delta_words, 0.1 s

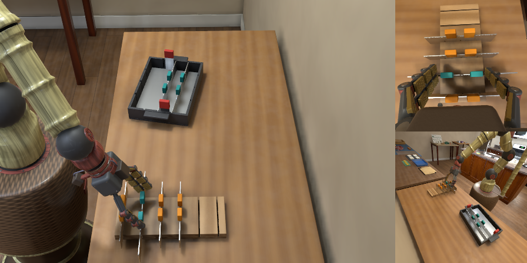R -152 1055 757, 46 89 1, 1 0 -100, 107. Camera 1121, 0 72 70, 100 1 0

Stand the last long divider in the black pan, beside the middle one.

R right 0 tipaway 0 close 30
